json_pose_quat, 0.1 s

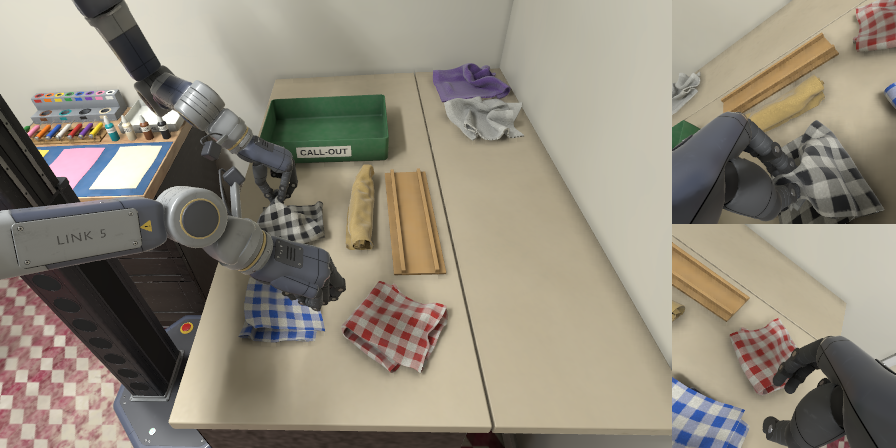R 512 -251 127, -1 10 -99, 100 6 -1, 32, tips 15 23 125, 24 70 126, 6 70 125, -10 41 66, -22 40 59. L 422 24 84, 0 -8 -100, -99 -11 0, 0, tips 14 -34 125, 24 -47 125, 6 -50 125, -10 -43 56, -22 -42 51. Base. Camera 602 -631 641, -8 71 -70, 100 4 -7
{"right": {"position": [0.512, -0.251, 0.127], "rotation": [0.040, -0.685, -0.727, -0.034], "gripper": 0.032, "thumb": [0.015, 0.023, 0.125], "index": [0.024, 0.070, 0.126], "middle": [0.006, 0.070, 0.125], "ring": [-0.010, 0.041, 0.066], "little": [-0.022, 0.040, 0.059]}, "left": {"position": [0.422, 0.024, 0.084], "rotation": [0.029, 0.743, -0.668, 0.029], "gripper": 0.000, "thumb": [0.014, -0.034, 0.125], "index": [0.024, -0.047, 0.125], "middle": [0.006, -0.050, 0.125], "ring": [-0.010, -0.043, 0.056], "little": [-0.022, -0.042, 0.051]}, "base": [0.000, 0.000, 0.000]}

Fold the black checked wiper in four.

{"right": {"thumb": [0.015, 0.022, 0.124], "middle": [0.006, 0.071, 0.126], "little": [-0.021, 0.040, 0.059]}, "left": {"position": [0.421, 0.015, 0.085], "rotation": [0.031, 0.746, -0.665, 0.038], "thumb": [0.017, -0.053, 0.118], "index": [0.021, -0.040, 0.122], "middle": [0.005, -0.041, 0.121], "ring": [-0.011, -0.043, 0.056]}}
